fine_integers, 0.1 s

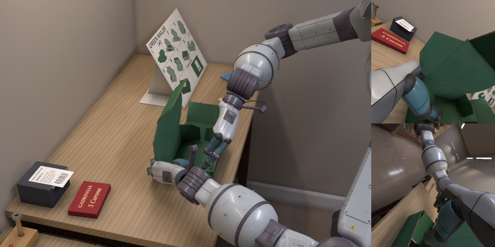R 563 144 116, 44 18 -88, -8 98 16, 53, tips 21 8 153, 21 109 155, 9 54 93. L 679 127 61, 1 -93 -37, -97 -10 23, 81, tips 18 -6 153, 30 -108 155, 6 -108 154. Base. Camera 327 1342 1028, 21 -81 -54, -97 -26 1
56331,14425,11613,-603,26651,2465,5271,2122,830,15316,2140,10858,15467,856,5424,9316,67926,12703,6067,16264,-12524,8674,8133,1765,-646,15327,2998,-10817,15480,600,-10821,15436,0,0,0

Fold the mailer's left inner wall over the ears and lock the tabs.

56348,14420,11531,-601,26660,2465,5292,2042,848,15332,2186,10861,15471,857,5425,9327,68040,12801,6054,16277,-12557,8695,7950,1611,-822,15323,3002,-10796,15486,548,-10858,15429,-7,-4,-3
